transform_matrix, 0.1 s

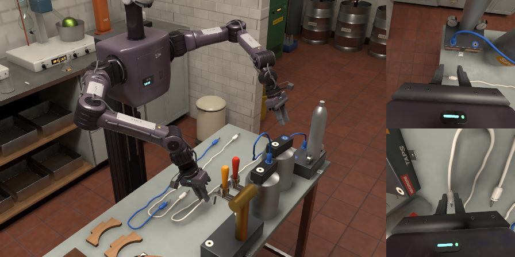R 569 -210 52, 31 20 -93, -94 -5 -33, 16. L 615 316 155, 48 0 -88, 0 -100 0, 32. Base. Camera 1248 -1088 1041, -54 66 -52, 78 63 -2
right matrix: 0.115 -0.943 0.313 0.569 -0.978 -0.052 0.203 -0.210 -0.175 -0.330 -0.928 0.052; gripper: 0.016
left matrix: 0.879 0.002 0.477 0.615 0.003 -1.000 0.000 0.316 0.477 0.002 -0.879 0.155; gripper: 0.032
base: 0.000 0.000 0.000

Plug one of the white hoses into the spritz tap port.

right matrix: 0.234 -0.867 0.441 0.558 -0.972 -0.201 0.119 -0.241 -0.015 -0.456 -0.890 0.067; gripper: 0.000
left matrix: 0.879 0.002 0.477 0.615 0.003 -1.000 0.000 0.316 0.477 0.001 -0.879 0.155
